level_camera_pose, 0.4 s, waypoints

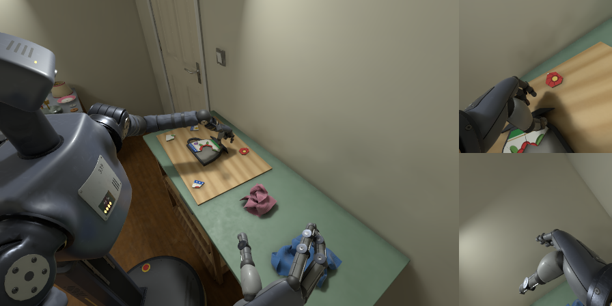R 63 339 183, 18 5 98, 90 -41 -14, 96, tips 15 -12 123, 21 106 124, 4 106 125, -13 107 122, -28 104 102. L -43 738 938, 4 100 -6, -80 -1 -61, 35, tips 15 -12 124, 15 -81 126, 6 -43 73, -10 -40 66, -21 -39 59. Camera 1594, -2 65 76, 100 3 0
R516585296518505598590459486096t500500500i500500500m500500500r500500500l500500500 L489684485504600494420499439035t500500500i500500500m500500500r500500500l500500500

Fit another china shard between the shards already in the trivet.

L503686483512599495460500408042t500504500i500495500m500500501r500500501l500500501
